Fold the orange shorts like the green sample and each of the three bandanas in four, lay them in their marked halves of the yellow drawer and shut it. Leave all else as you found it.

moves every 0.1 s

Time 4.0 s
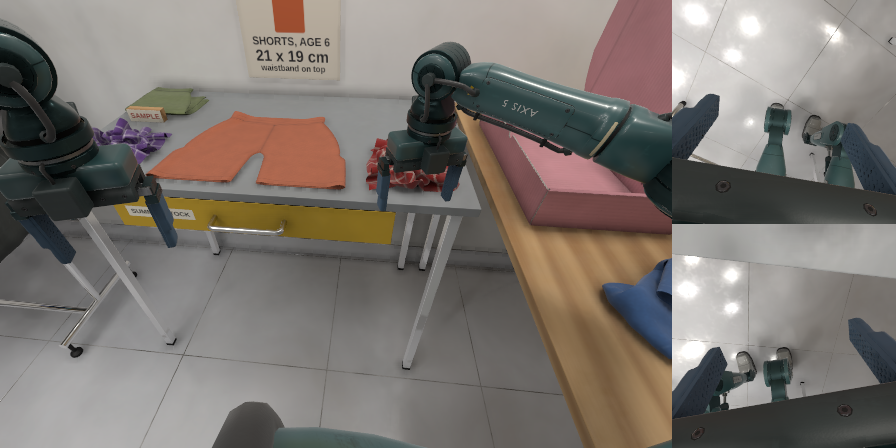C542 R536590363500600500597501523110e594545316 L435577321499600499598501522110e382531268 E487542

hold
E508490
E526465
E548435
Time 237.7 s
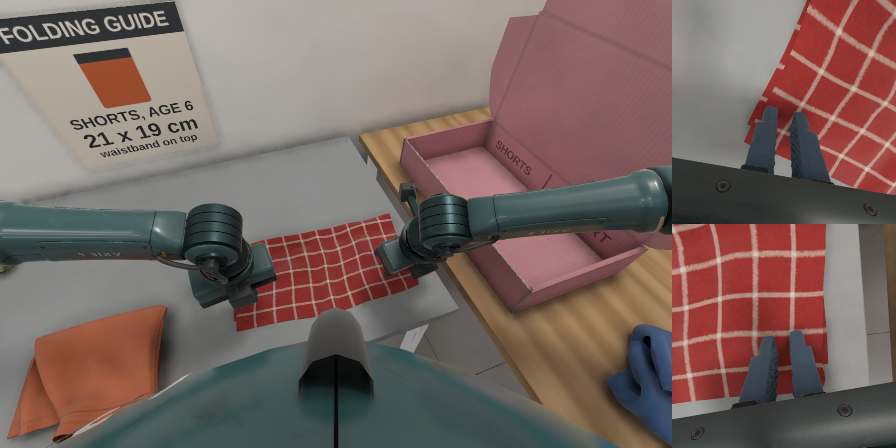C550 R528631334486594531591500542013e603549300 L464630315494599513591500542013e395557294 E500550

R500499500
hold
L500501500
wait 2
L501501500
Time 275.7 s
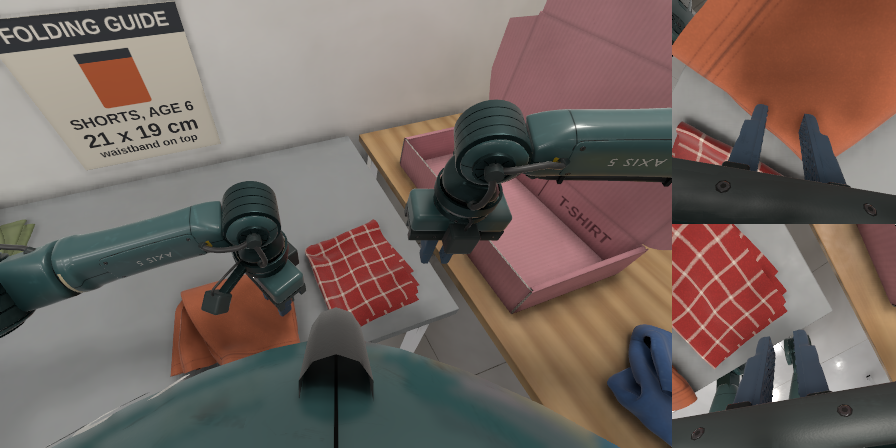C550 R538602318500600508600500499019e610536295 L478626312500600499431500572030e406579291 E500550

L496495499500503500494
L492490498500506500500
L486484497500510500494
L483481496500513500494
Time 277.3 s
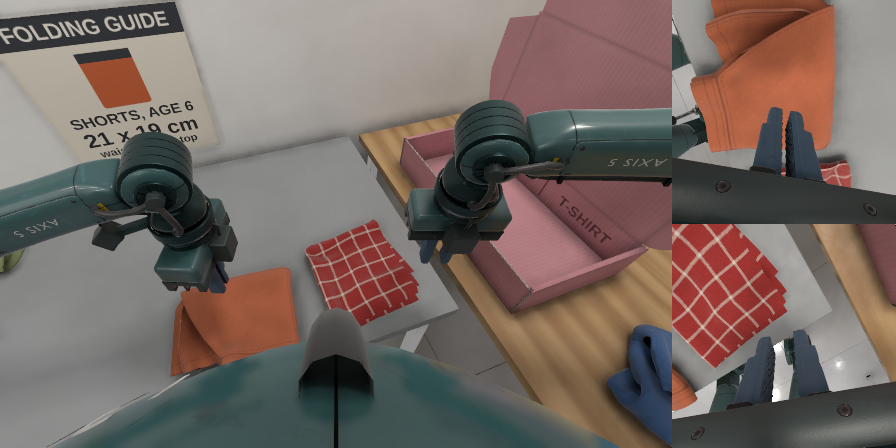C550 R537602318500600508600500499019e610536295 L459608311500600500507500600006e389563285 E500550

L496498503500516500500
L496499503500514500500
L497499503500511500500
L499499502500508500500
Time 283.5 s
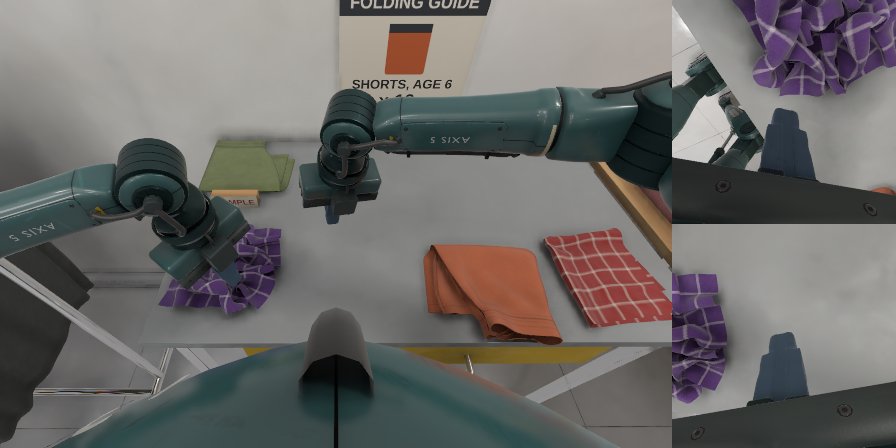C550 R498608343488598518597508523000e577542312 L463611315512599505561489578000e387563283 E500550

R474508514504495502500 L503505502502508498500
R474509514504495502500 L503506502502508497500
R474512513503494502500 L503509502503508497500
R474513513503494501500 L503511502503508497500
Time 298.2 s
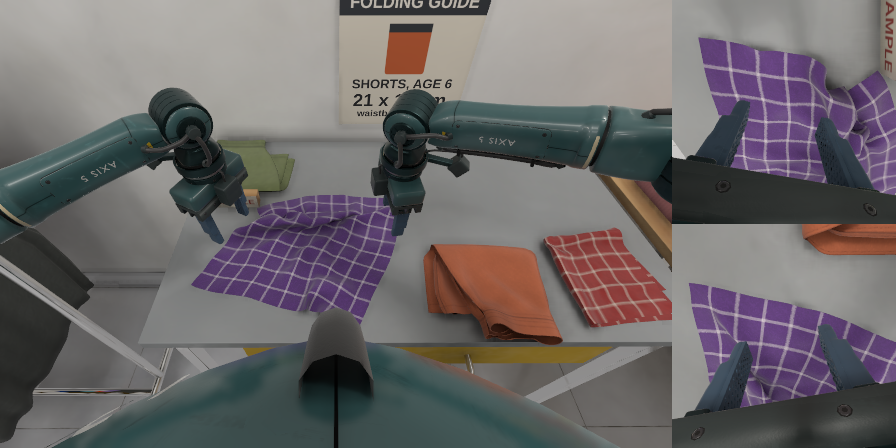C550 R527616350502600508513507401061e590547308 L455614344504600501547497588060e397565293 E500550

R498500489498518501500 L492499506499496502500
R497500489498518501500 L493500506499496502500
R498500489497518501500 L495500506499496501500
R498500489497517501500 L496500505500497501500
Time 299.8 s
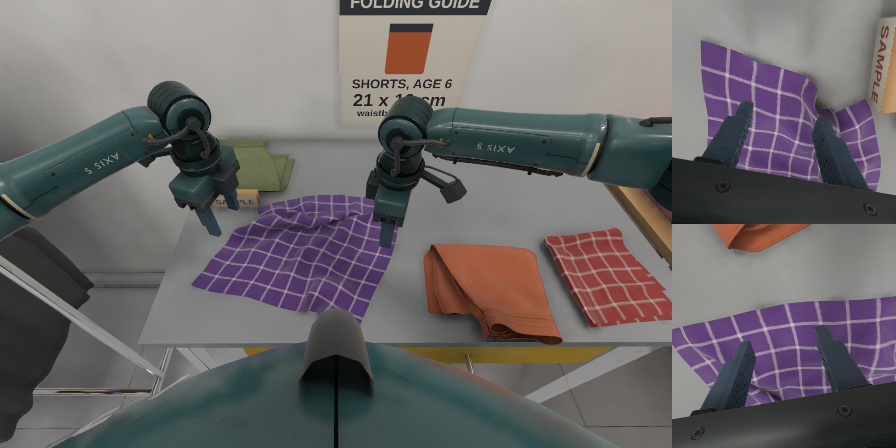C550 R525616342501600500470500405055e589549308 L452614347500600500532500595054e398564294 E500550

R492502511502483498500 L509504491500485500500e503509498
R492502512502482497500 L509504490500484500497
R491501512502481497500 L509504490500483500500
R490502512502481497500 L509503491500483500500
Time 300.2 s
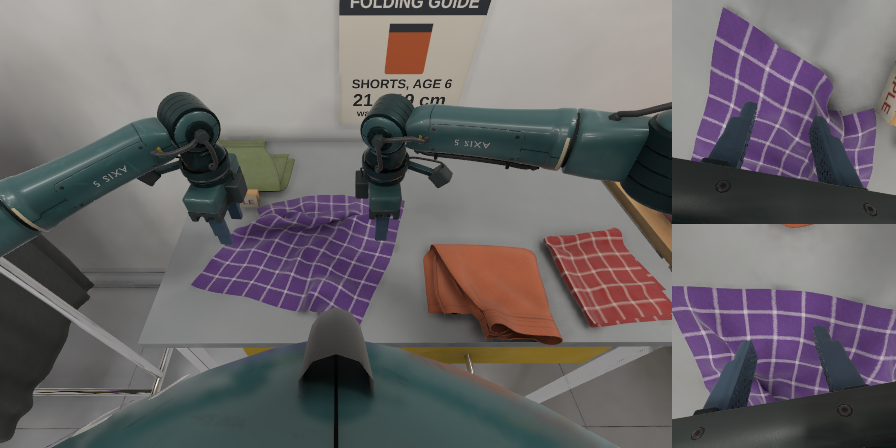C550 R521617347505600504499504400052e583548310 L456616343500600500507500600048e399568293 E500550

R491502512502482497500 L509504490500483500500
R491502512502482497500 L509504489500484500500
R491502512502481497500 L509503490500484500500
R491502512502481497500 L510503490500484500497
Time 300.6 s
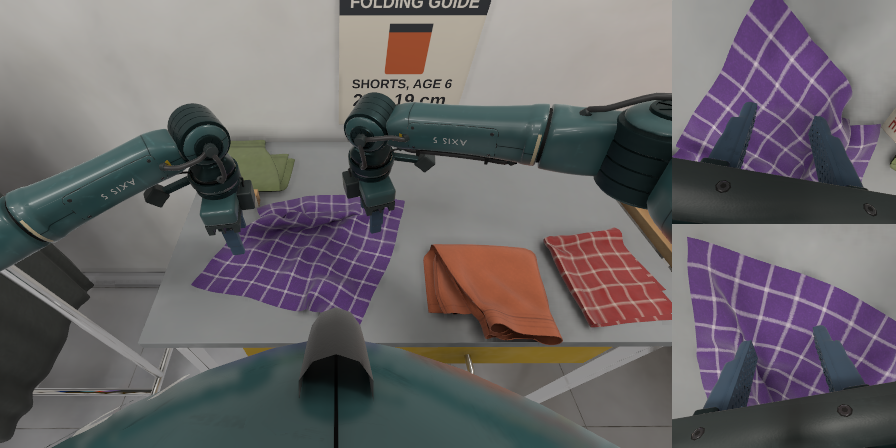C550 R517618353507599508526506404052e577548312 L460617338500600500483500599048e400570292 E500550

R491502512501482498500 L510504490500484500500
R490502511501482498500 L509504490500484500500
R491502511502481497500 L509504490500483500500
R491502512502481497500 L509504490500483500500
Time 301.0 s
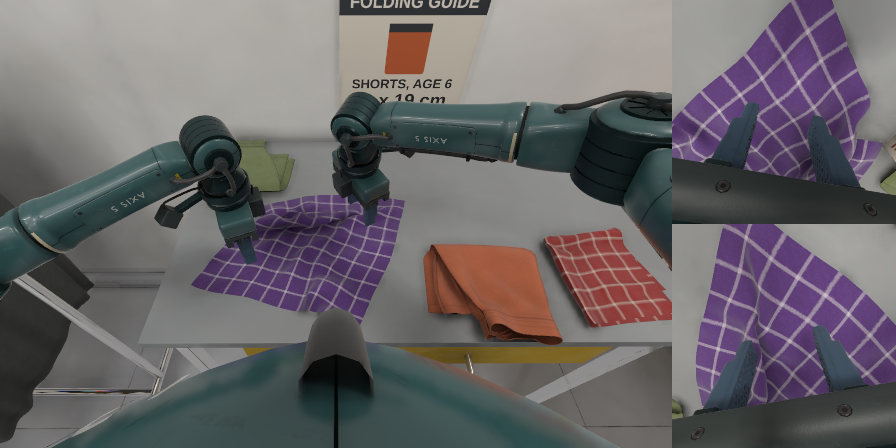C550 R513619358508599513552507415052e571548313 L464619334500600500459499591045e402573292 E500550

R491502512502482497500 L509503490500484500500
R491502512502482497500 L509503490500484500500
R491502512502481497500 L510504490500484500500
R491502512502481498500 L509504490500484500500
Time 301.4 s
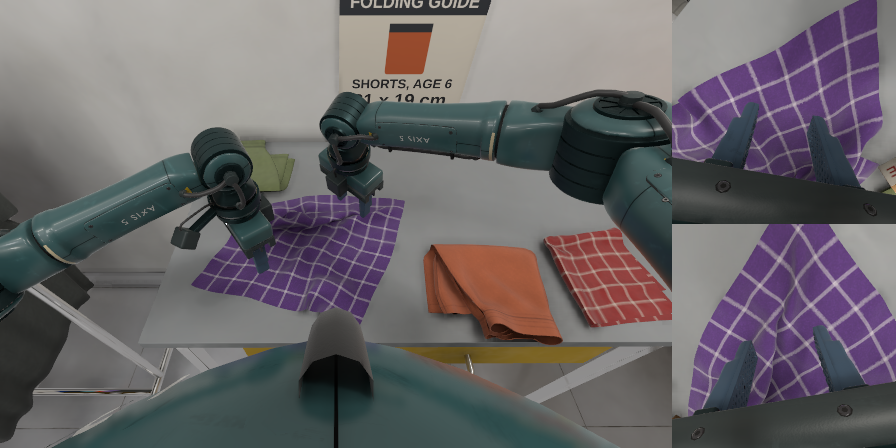C550 R509620363508598518573506432052e566548314 L468620330500600501438499579045e404576291 E500550

R491502512502481498500 L509504490500484500500
R491502511502482497500 L509504491500483500500
R490502511502482497500 L510504490500483499500
R491502512502481497500 L509504490500484499500e502501500
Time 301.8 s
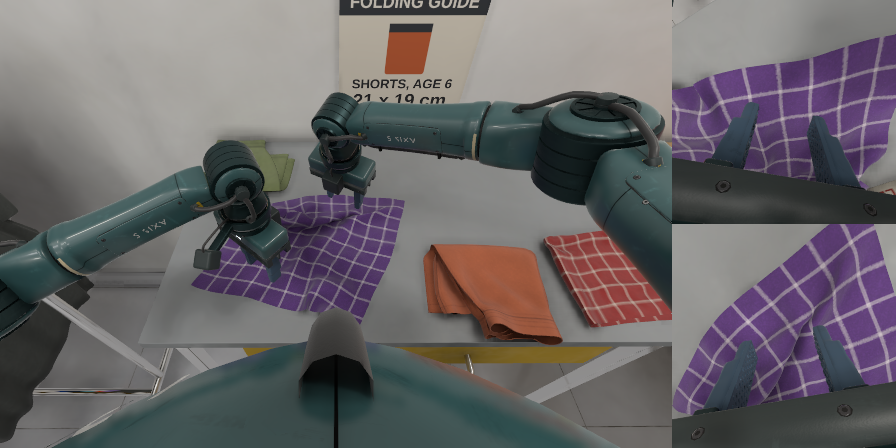C550 R505621368506597522589504455052e561548314 L472622325500600501421499561045e406580290 E500550

R491502512502481497500 L509503490500484500500e503500502
R491502512501482497500 L509503490500484500500
R491502511501483498500 L509504490500485500500
R493501510502484498500 L508503492500486500500e504502501
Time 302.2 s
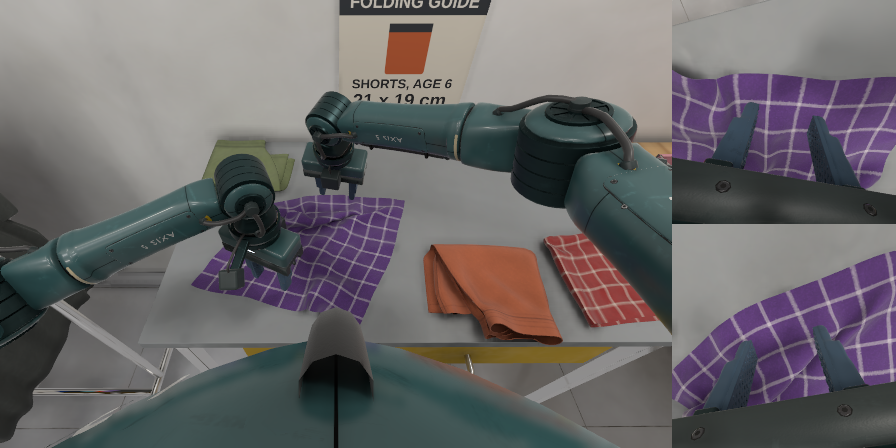C550 R502622372504597525598502478052e556549314 L475623322500600501410499544045e408581290 E500550

R494501508502487498500 L506502493499489500500e501497503
R496501506501491498500 L504501495500492500500e500496503
L502501498500496500500e500498501
hold
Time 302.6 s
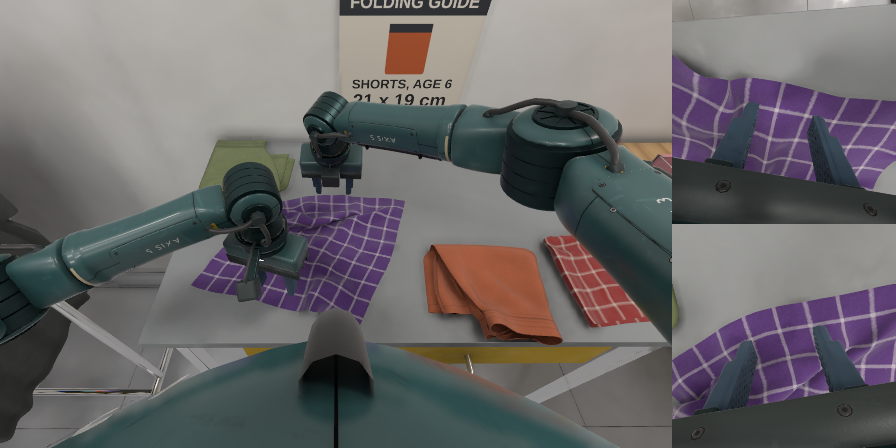C550 R499623375502596528600500495052e554550313 L477624319499600501404499530045e408580291 E500550

hold
hold
R499503501 L500503500
R499507502500499500500 L501507500500501500500
R498512502 L501511500
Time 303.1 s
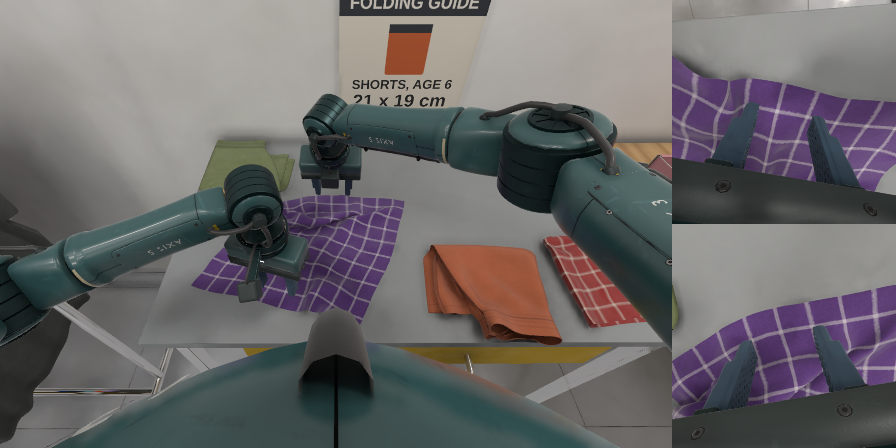C550 R499624376502596528600500495052e553551313 L478626319500600500405499530045e409581291 E500550

R499515503500499501500 L502514501500501500500
R498516504500498501500 L502516501500502499500
R498515504 L502516501
R497512503500499500500 L501512501500501500500
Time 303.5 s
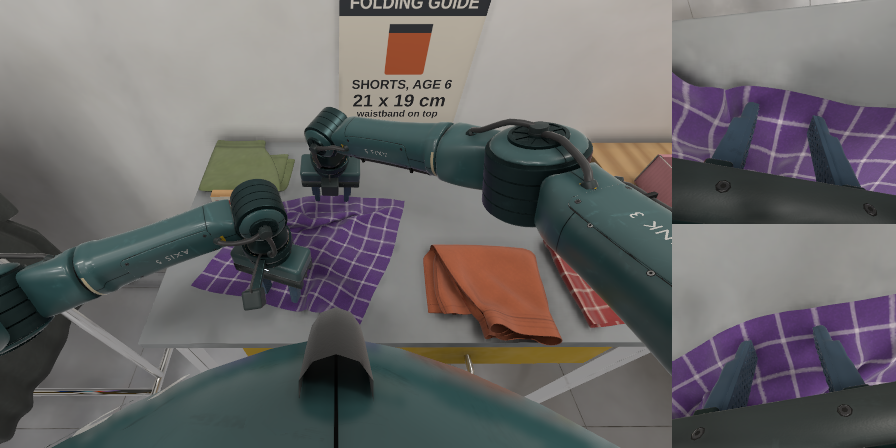C550 R498631377500596527600501497052e550555312 L478632319500600500405500532045e409583290 E500550

R499508502500499500500 L501508501500501500500
R499505501 L501504500
hold
R500500500
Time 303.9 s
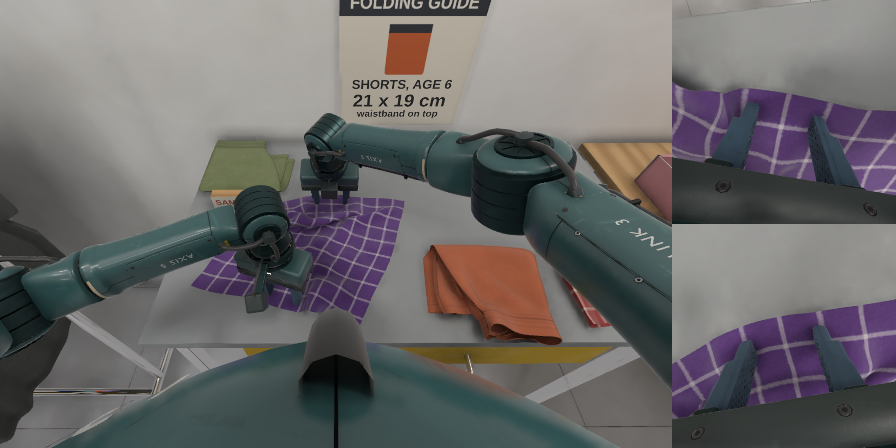C550 R498633378500596527600501498052e548557311 L479634320500600500406500533045e409584289 E500550

hold
hold
hold
R500501500 L500502500
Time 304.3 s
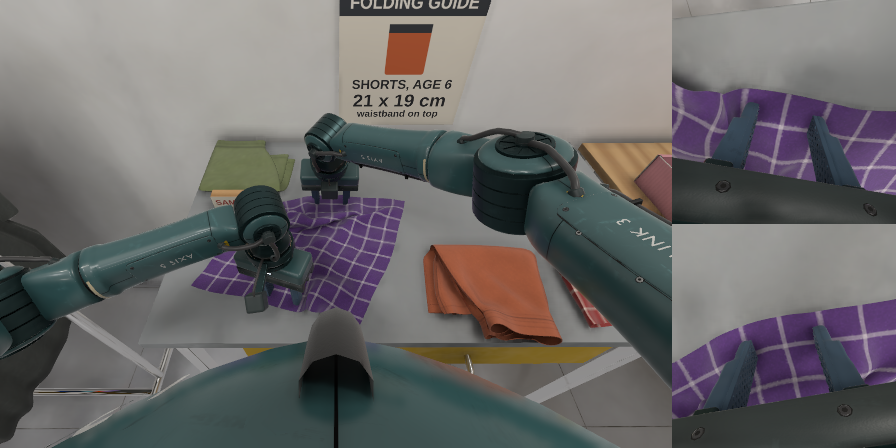C550 R498633378500596527600501498052e548557311 L479634319500600500406500533045e409584289 E500550

R500502501 L500503500
R500503501 L500504500
R500503501
R500504501
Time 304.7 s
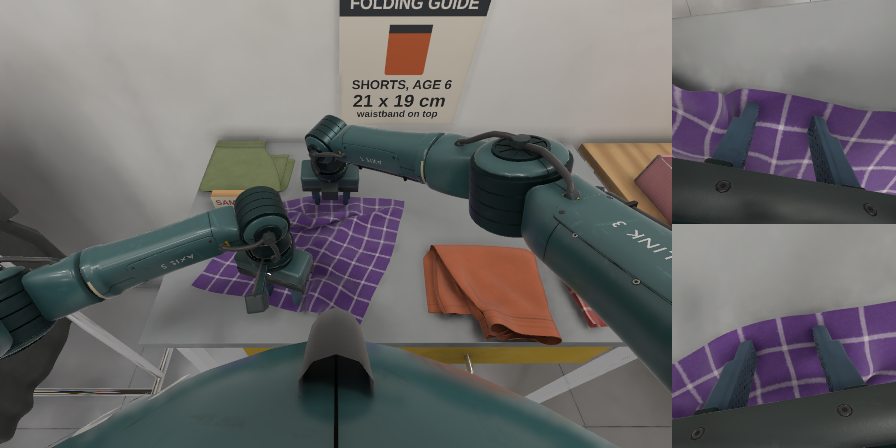C550 R498634378500596528600501498052e547557311 L479634320500600500406500533045e410584290 E500550

R499504501
R500504500500500500497
R500504500
hold
hold
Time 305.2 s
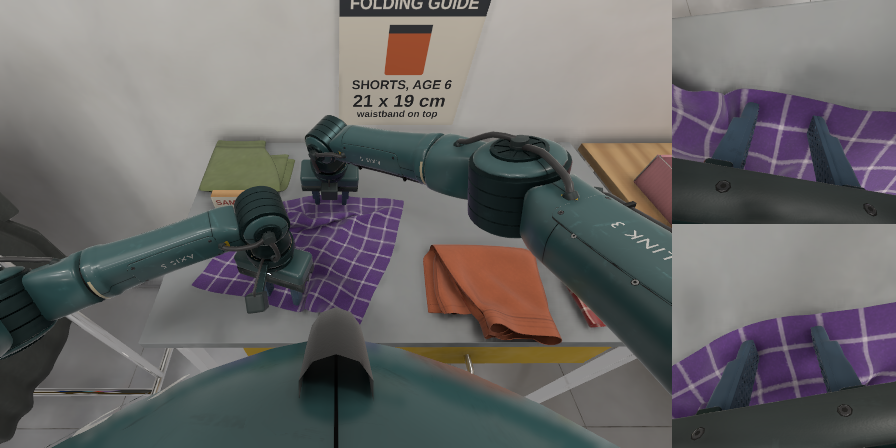C550 R498634378499596528600501498049e547557311 L479634320500600500406500533045e410584290 E500550

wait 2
R501504500500500499497 L500503500499500500497
R501504500500500499508 L500503500499500500496
R501504500499500499497 L500503500500500500508
hold
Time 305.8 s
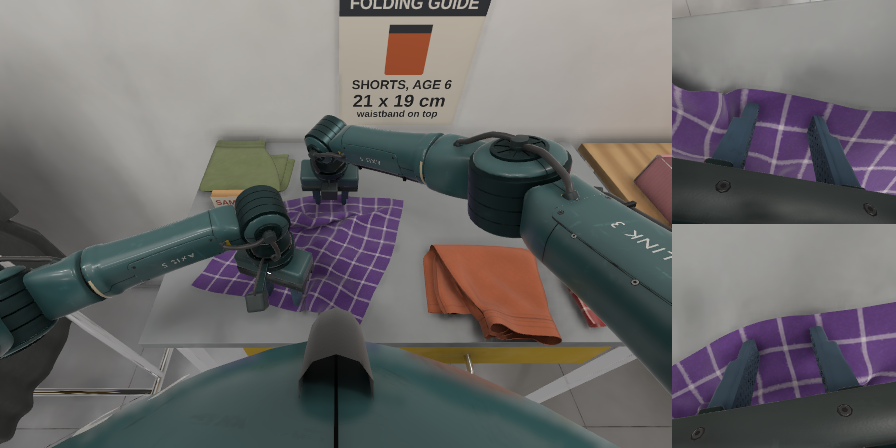C550 R498634379500596528600501498046e547557311 L479634320500600500406500533043e410584290 E500550

L500503500500500500497
R501504499500500500497
L499504500500500500497
R501504500500500499497
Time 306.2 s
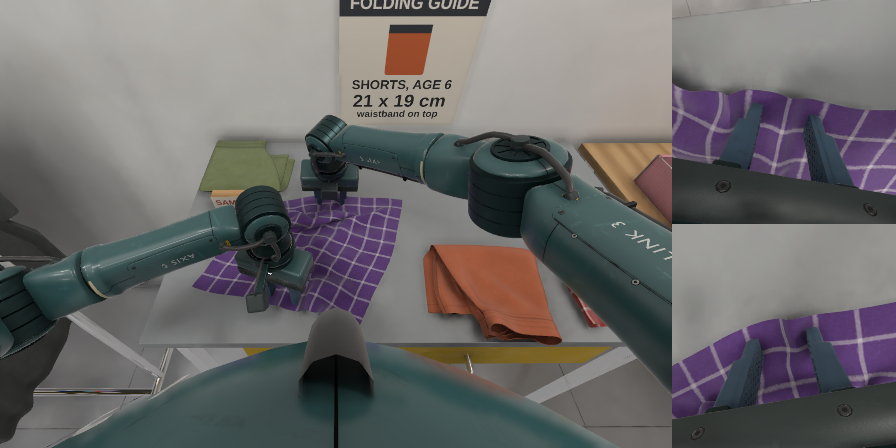C550 R498634378499596528600501498040e547557311 L479634320500600500406500533038e410584290 E500550

L499503500500500500497
R501504499499500499497
L500503500499500500497
R501504500500500500497
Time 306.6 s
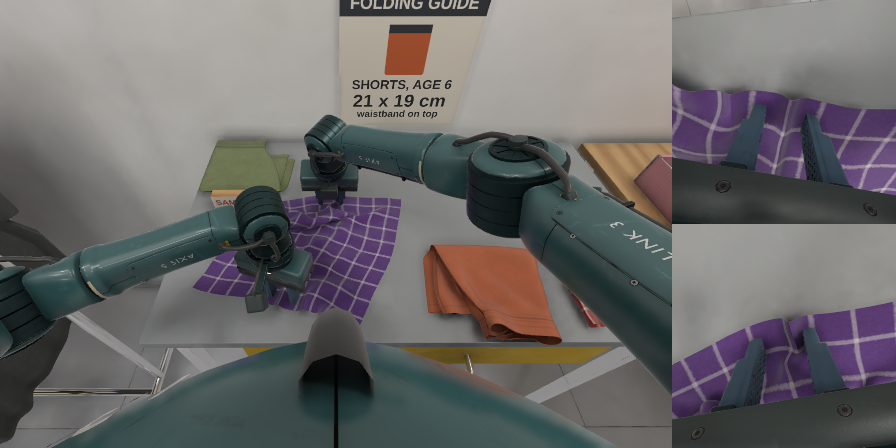C550 R498634378500596528600501498034e547557311 L479634320500600500406500533033e410584290 E500550

L500504500500500500497
R501504500500500499497 L500503500
L500503500500500500497
R501505499499500500497
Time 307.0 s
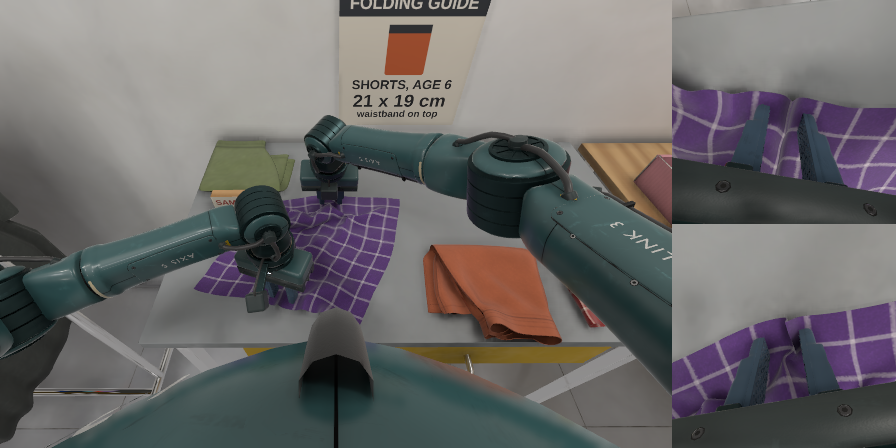C550 R498634379500596528600501499029e547557311 L479634320500600500406500533027e410584290 E500550

L500504500500500500497
R501504499499501499497
L499503500500500500497
R501505499500500500497
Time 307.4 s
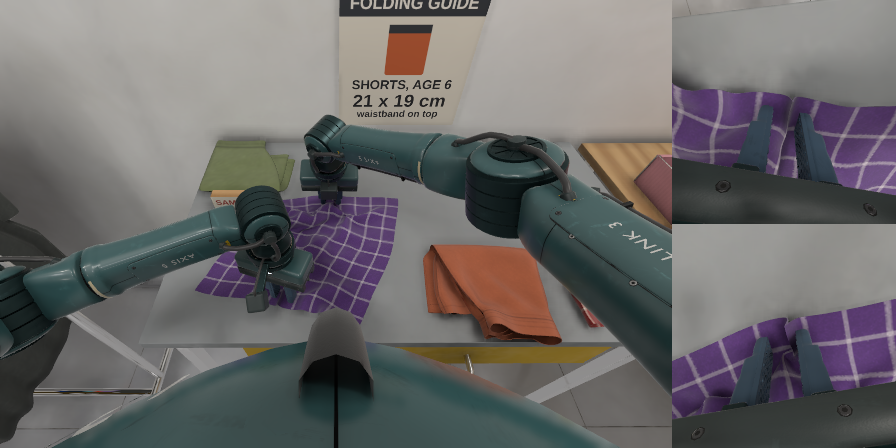C550 R498634379500596528600500498023e546557311 L479634320500600500406500533021e410584290 E500550

L499504500500500500497
R501504500499500499497
R501504500499500499500 L500503500499500500497
R500505499500500500497
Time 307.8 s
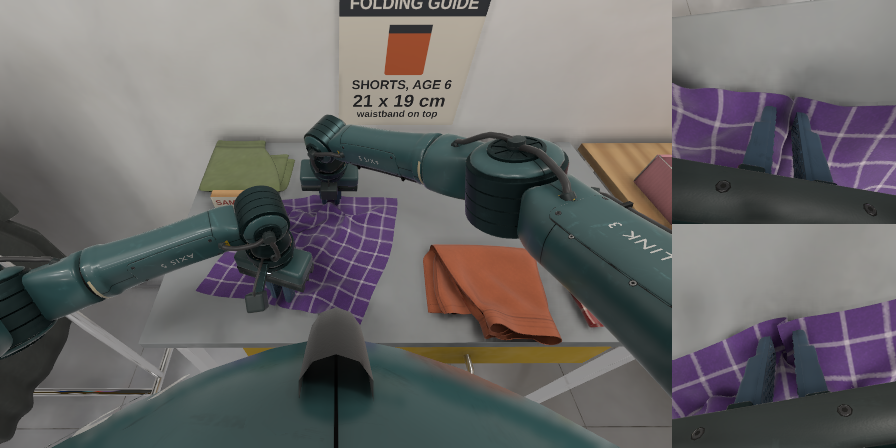C550 R498634379500596528600501498017e546557311 L479634320500600500406500533016e410584290 E500550

R501505499500500500500 L500504499500500500497
R501504499499500499497
L499503500500500500497
R500505500499500500497
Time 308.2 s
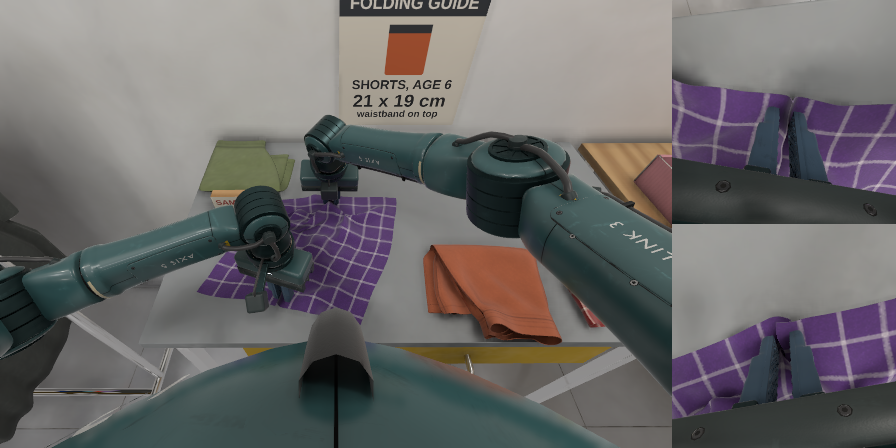C550 R498634378500596528600500498012e546557311 L479634320500600500406500533011e410584290 E500550

L500504500500500500497
R501504499500500500500
R501504499500500500497 L500504499499500500497
hold
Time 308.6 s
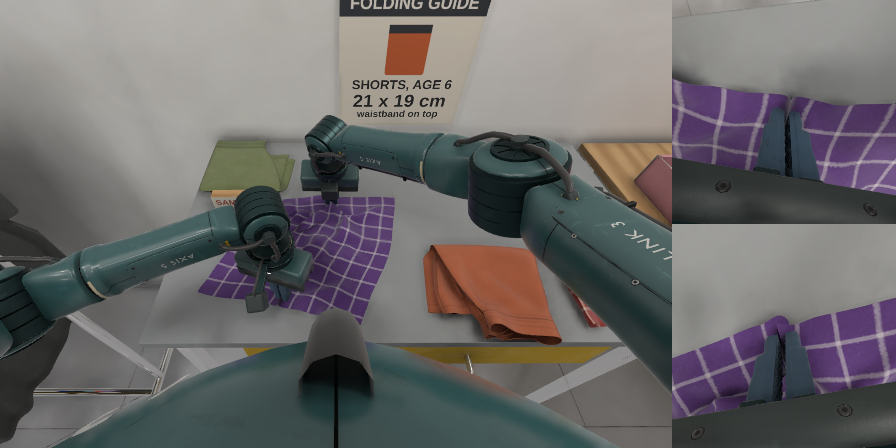C550 R498634379500596528600501498004e547557311 L479634320500600500406500533002e410584290 E500550

L500503500
hold
hold
L500503499500500500508
hold
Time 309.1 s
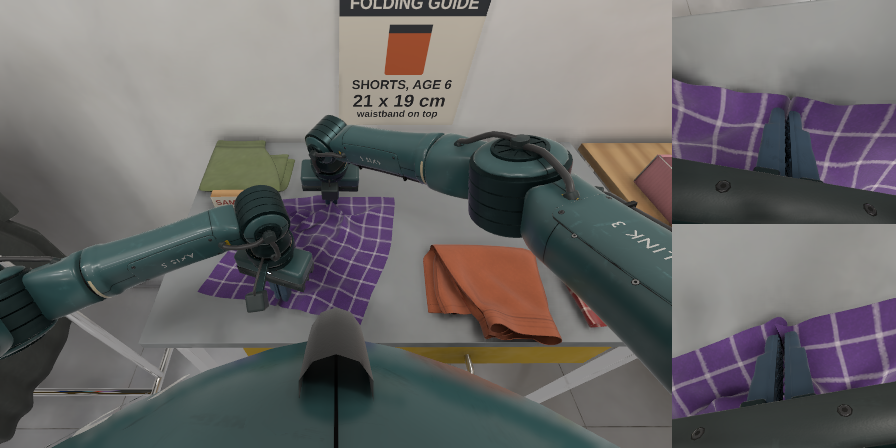C550 R498634379500596528600501498004e547557311 L479634320500600500406500533002e410584290 E500550

L500504500
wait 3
L500503499
hold
hold
R500505499499500500497 L500503500500500500504
hold
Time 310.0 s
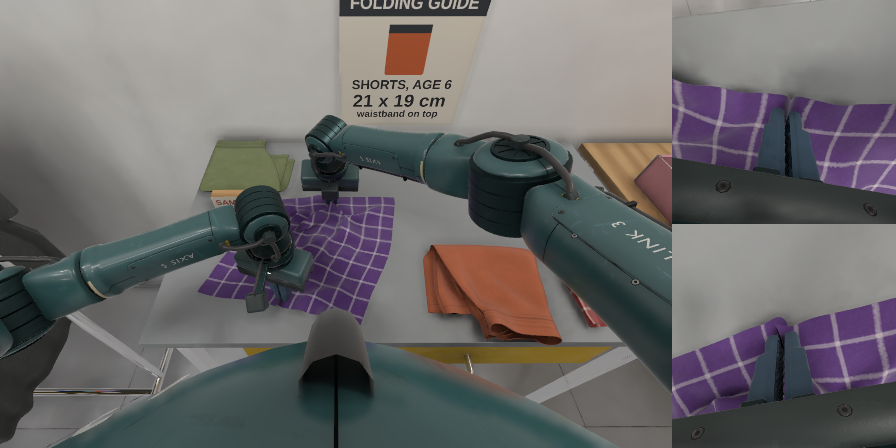C550 R498634379500596528600501498002e547557311 L479634320500600500406500533002e410584290 E500550

hold
hold
hold
R500499499499502500504 L500498497
R500493499499505500500 L499491494
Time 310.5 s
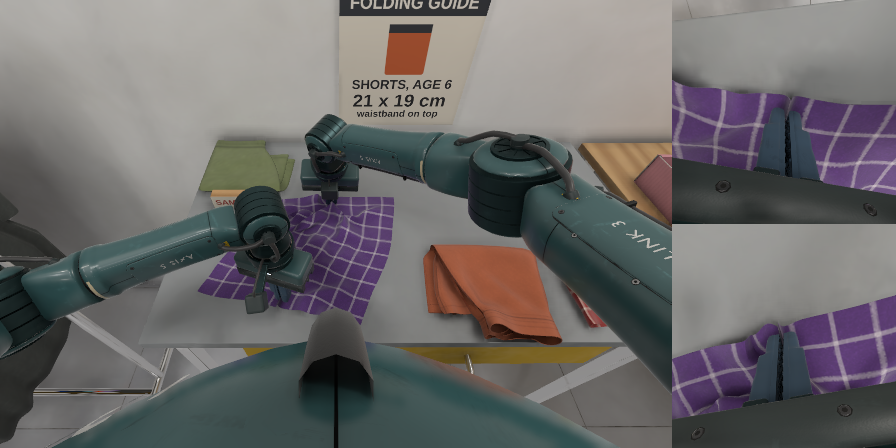C550 R498633378500596527600501496002e547557311 L479634319500600500406500533002e409583289 E500550

R501482500500509500500 L499482491500501500500
R502474500500512499500 L500475489
R505471500499513499500 L500471490
R506470499499514500500 L499470491499501500500e495480512
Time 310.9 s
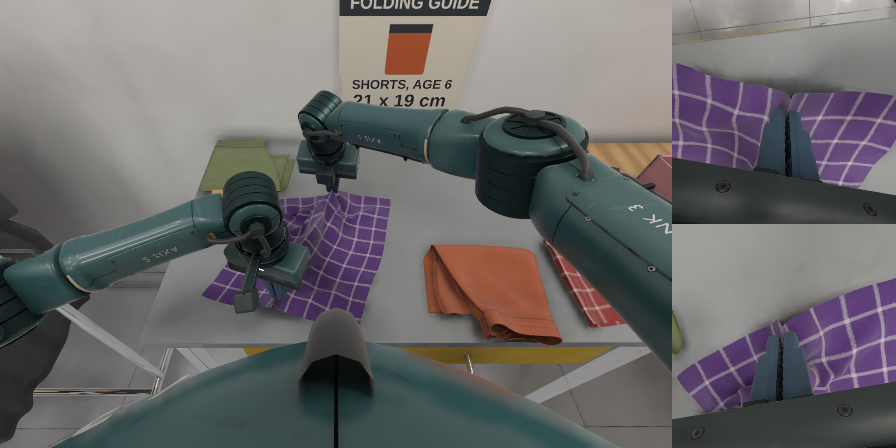C550 R499623378506596526598500479002e548552312 L479623315501600500406500534002e408581290 E500550

R508470499499514500500 L498470494e492470516
R509470499499514500500 L498470497499503500500e494471515
R510469499499513500500 L497470499499506500500e494471513
R513468499499511500500 L495469501500509500500e494470511
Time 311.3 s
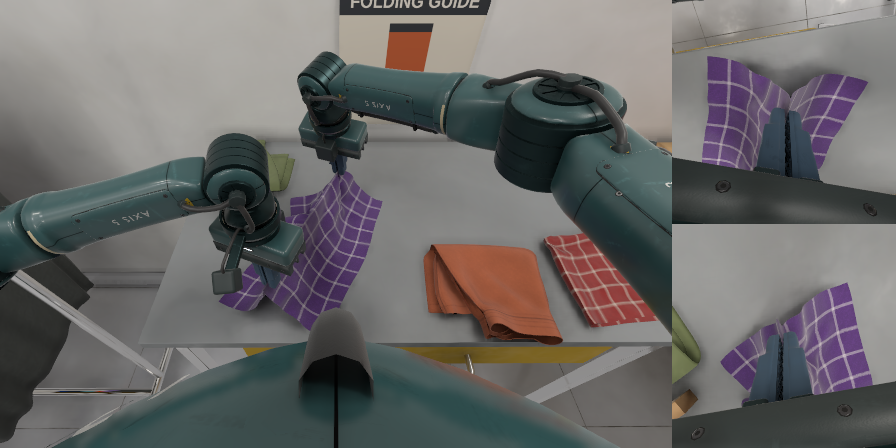C550 R503611378510597524593499462002e551544314 L478611314500600500408500538002e405569297 E500550

R517469499499510501500 L493469503500510500500e493466509
R519470498499511501500 L492470504499510500500e493470506
R521473499500511500500 L491474505499510500500e494478503
R522476499500511500500 L491477507499511501500e493480502
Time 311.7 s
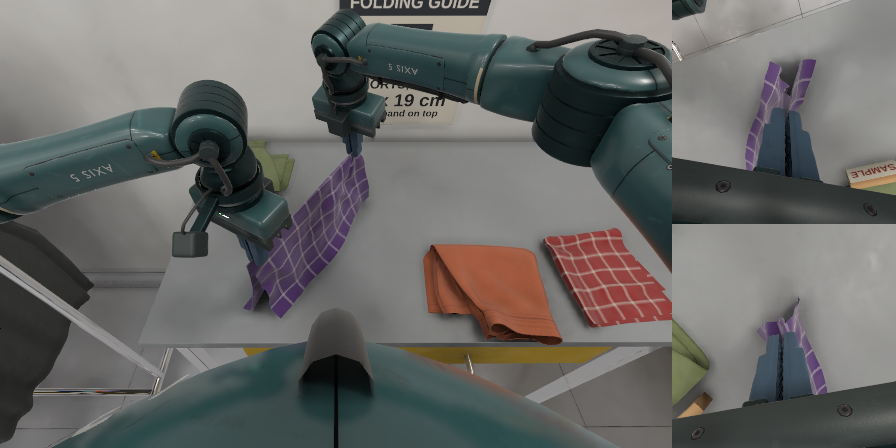C550 R511597376513597520585500447002e558537314 L474597316501600500415501553002e402556299 E500550

R523482499501512501500 L491482509500513502500e494478502
R523486500502514502500 L492487511501514502500e495482501
R525489500503516502500 L491490515502515503500
R526490499503516502500 L490491520502516504500
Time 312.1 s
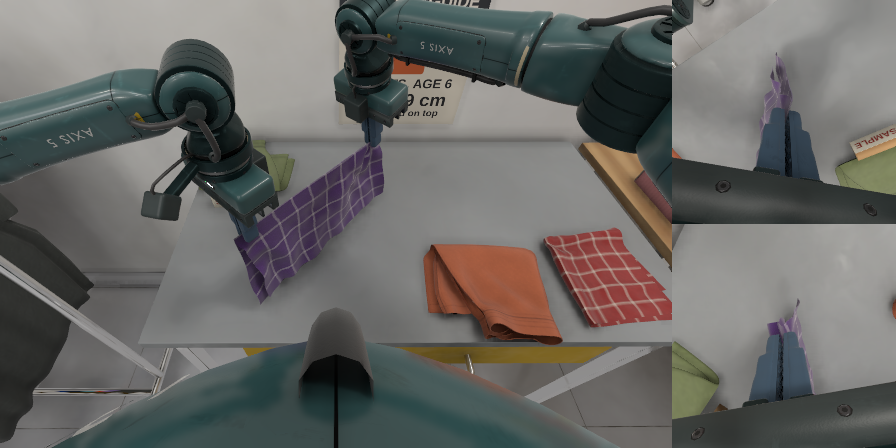C550 R519591375513597519572504431002e566533314 L471591323499600503428497569002e400549300 E500550

R527492499503516503500 L490492525503516504500
R527493499503517503500 L490493528503516504500
R525494500504517502500 L491495530503516504500
R523495500504516502500 L492496531503516504500
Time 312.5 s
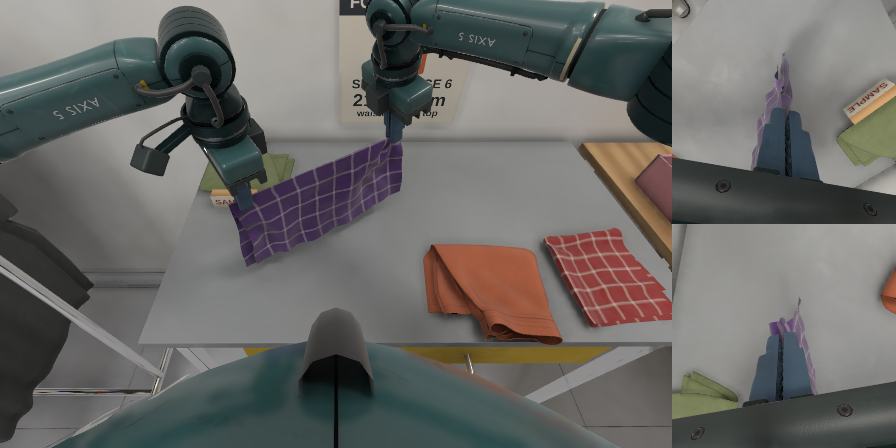C550 R528588373513597520554510417002e576531312 L468588335496600509447490584002e401546301 E500550

R521497501504516502500 L493498532503515504500
R519499502504516502500 L494499531504514504500
R517501502505515501500 L495501531505514503500
R515501502506514501500 L495502531506513503500
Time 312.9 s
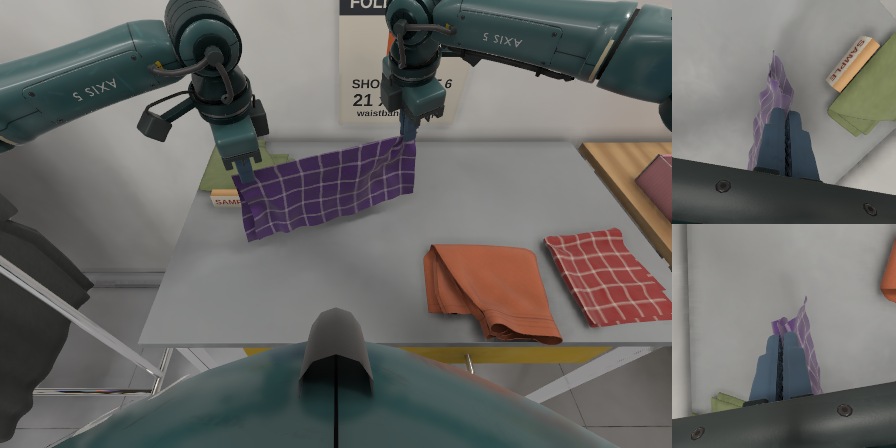C550 R533587373513596523535517408002e582531311 L467587348496599516466484593002e404544303 E500550

R514501502506513501500 L496502532507513503500
R514501502507513501500 L496501532507513503500
R513502502507514501500 L496501533506512502500
R511502503506514500500 L496502534506512502500
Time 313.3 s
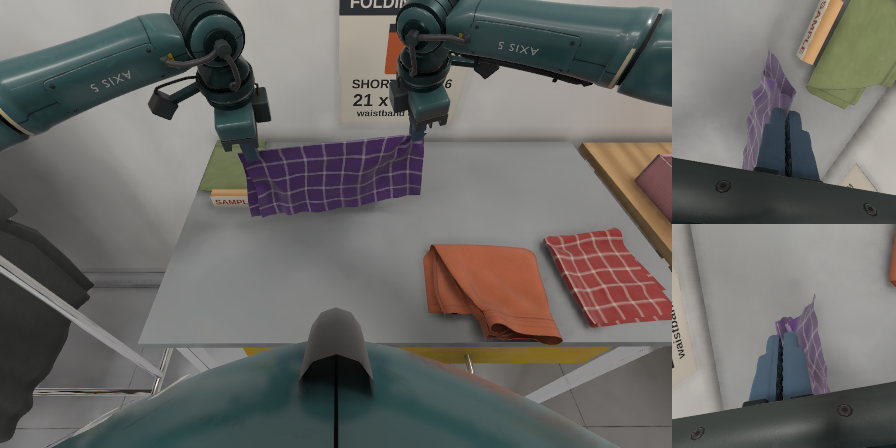C550 R537587373515594529516527405002e586531309 L467588362498597525484475595002e406544305 E500550

R509503503505513500500 L495503533507511503500
R508503503505511500500 L495503531506510503500
R507503502505509500500 L495502524505508502500
R506503502503507500500 L495502517504506502500
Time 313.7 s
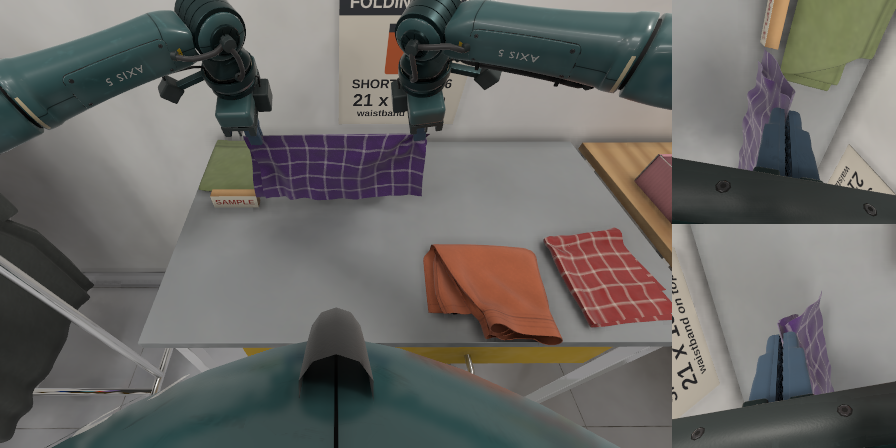C550 R538587374518593533502533406002e587531309 L467588373501595533499467595002e409544306 E500550

R505502501501504499500 L495502510
hold
hold
hold
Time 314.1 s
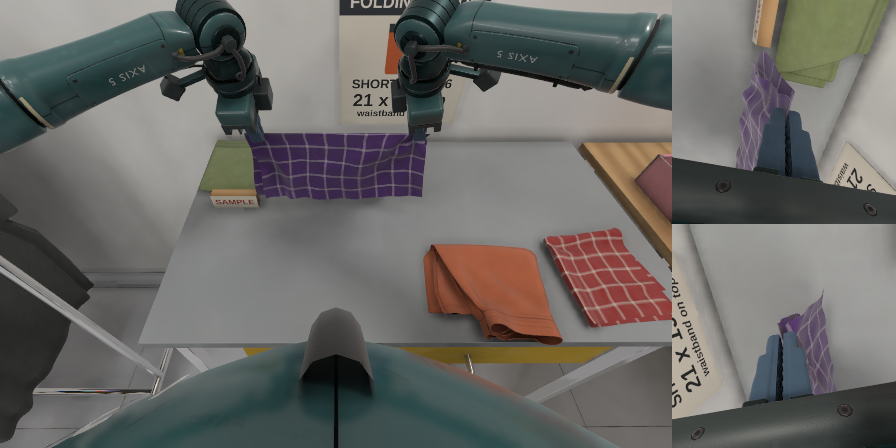C550 R538587374518593533500534406002e587531309 L468588374502594534501466594002e410544306 E500550

hold
hold
hold
hold
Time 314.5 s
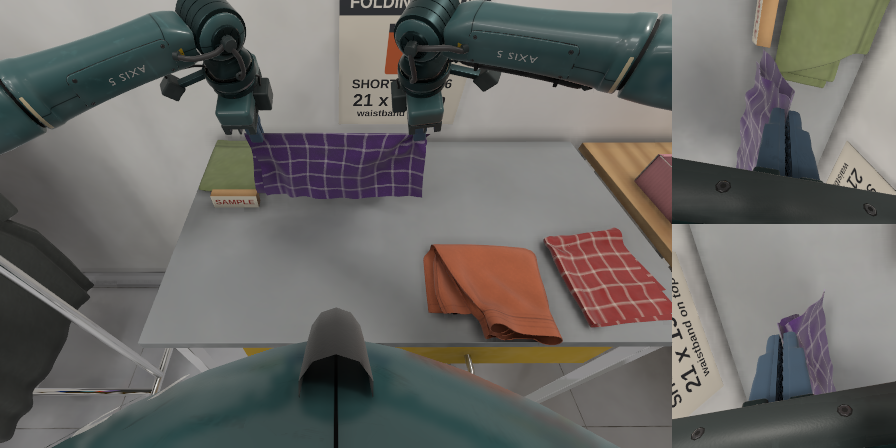C550 R538587374518593533500534406002e587531309 L468588374502594534501466594002e410544306 E500550

hold
hold
hold
hold
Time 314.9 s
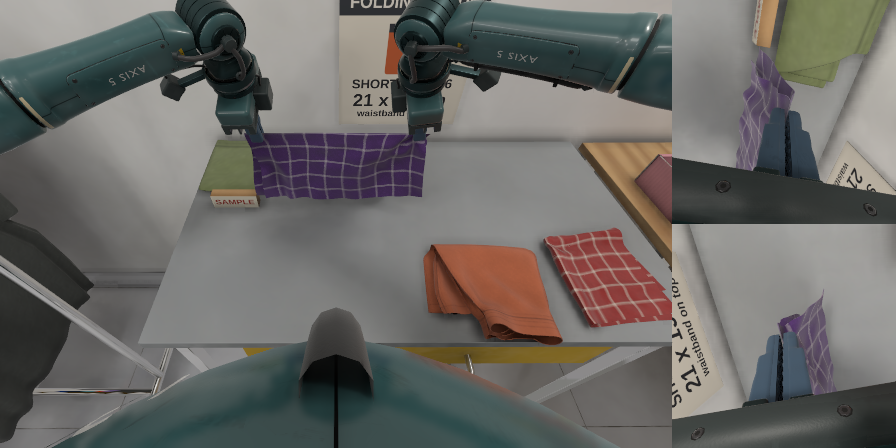C550 R538587374518593533500534406002e587531309 L468588374502594534501466594002e410544306 E500550

hold
hold
hold
hold
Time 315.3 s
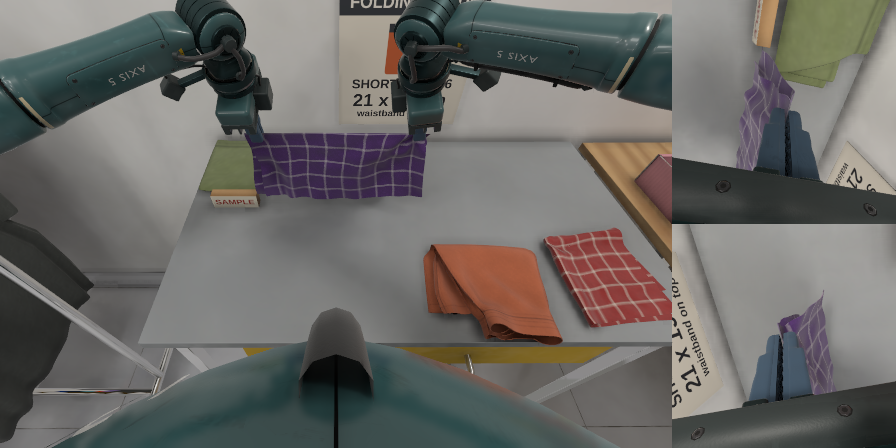C550 R538587374518593533500534406002e587531309 L468588374502594534501466594002e410544306 E500550

hold
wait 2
R506506500501501499500 L495506501
R506511500 L494511500501499502500
R506517498502501499500 L493516499502499502500
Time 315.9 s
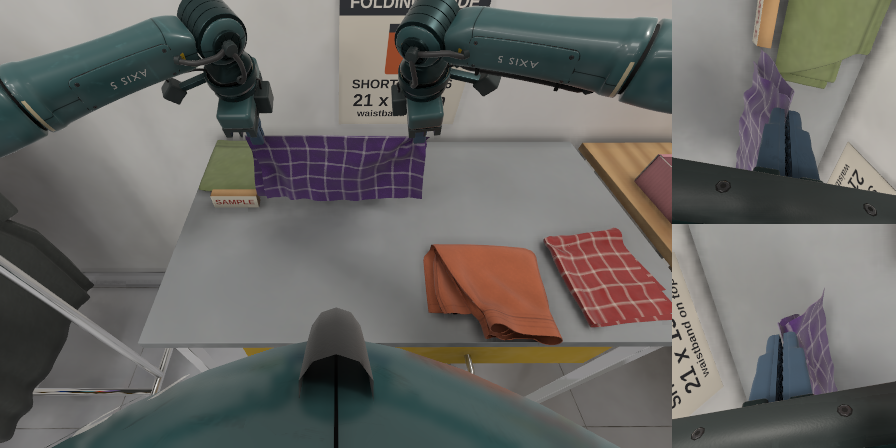C550 R538589374518592534500535406002e587532309 L467590374501594534501466594002e409545306 E500550

R506519497503501499500 L492518497503498502500
R507518494503500499500 L492518494503498502500
R507516491503500499500 L491515491503498502500
R506513486504501499500 L491512487504498502500
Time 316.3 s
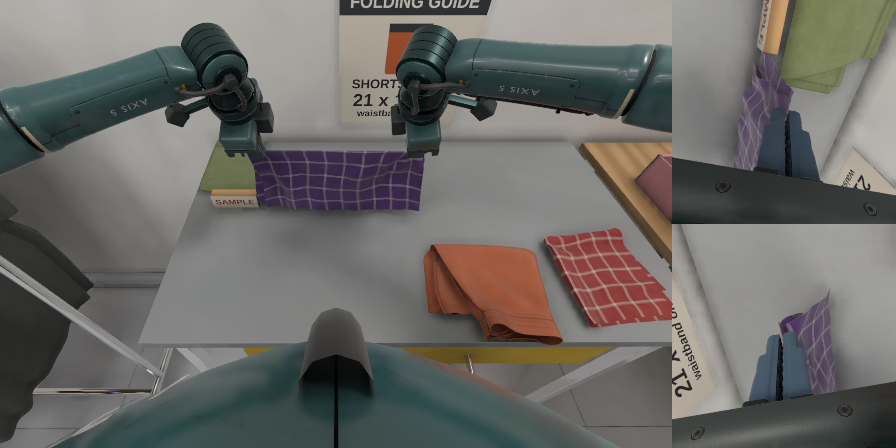C550 R538595371517591538500539408002e590535308 L467596371501592538501462592002e406548304 E500550

R504510483504501499500 L490510483504498502500
R503509479504501499500 L490508479504498502500
R503509477504501499500 L490508477504499502500
R503509477504501499500 L490509477504499503500
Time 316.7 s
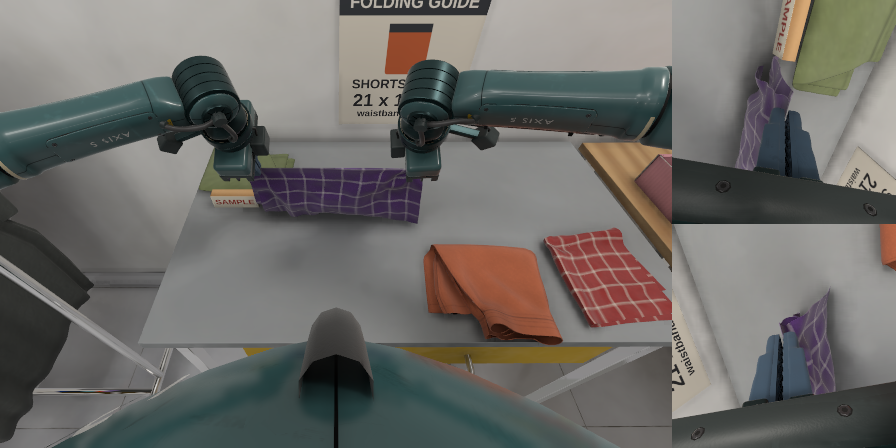C550 R537598362515588544500545411002e595537306 L466599363501590544501456590002e400550300 E500550

R503510478503501498500 L490510479504498502500
R503512480503501498500 L490512480504498502500
R503514481504501499500 L490513481504498502500
R503515482504500499500 L490514483504498502500
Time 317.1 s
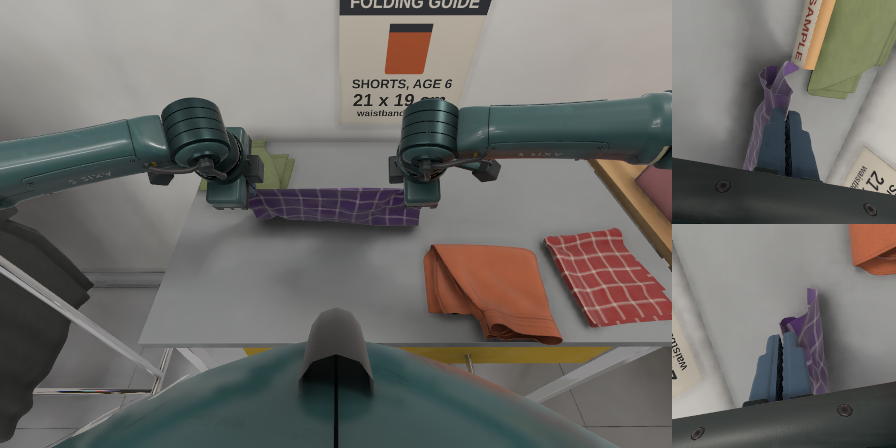C550 R536602354515586549499550413002e598539304 L464603354501587549501451587002e395552295 E500550

R503516483504500499500 L491515483504498502500
R503516484504501499500 L491516484504498502500
R504517484503501499500 L492516484504498502500
R505517483502501498500 L492516484503499502500
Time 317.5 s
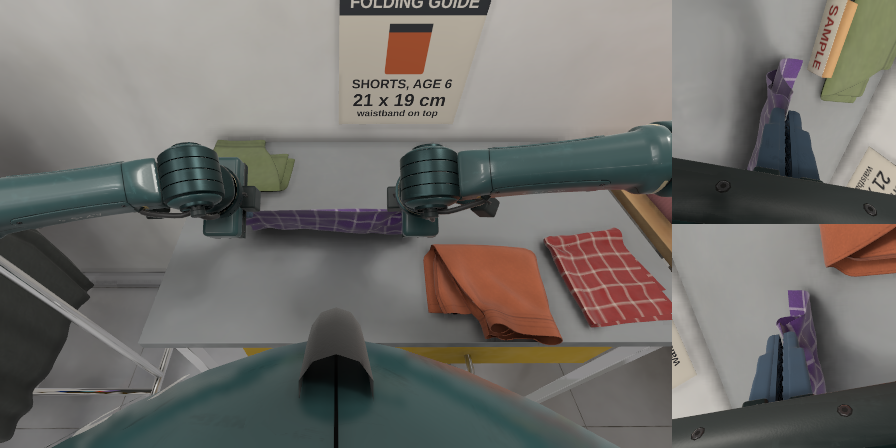C550 R535608346513583554500555416002e599543303 L463609346501584554500446584002e392556291 E500550

R505517484502501498500 L492516485502499502500
R505517484502501499500e500506499 L493517485502498502500
R505518484e500507499 L493517485
R505518484501500498500 L493518485502498502500
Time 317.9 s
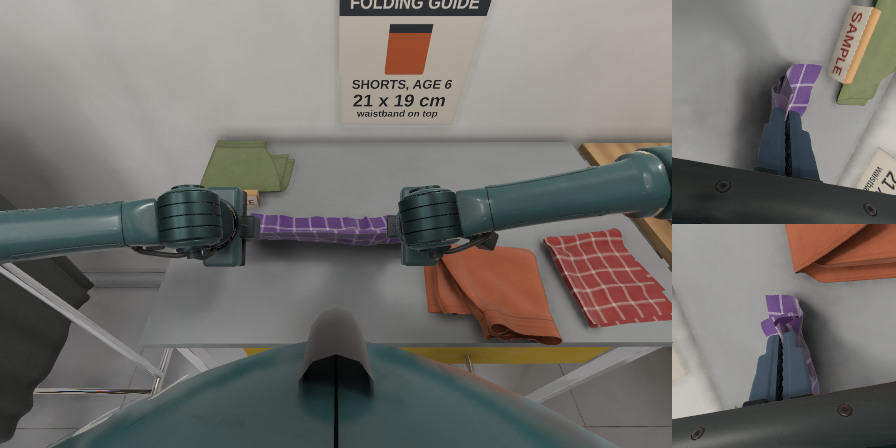C550 R534615339512582557499557418002e599546303 L463615339501582557501443582002e390559288 E500550

R505518484502500498500 L492518485502498502500
R505518485502501499500 L493517485502498502500e497506494
R505519485502501499500 L493518485502498502500
R506520485 L493518486502498502500
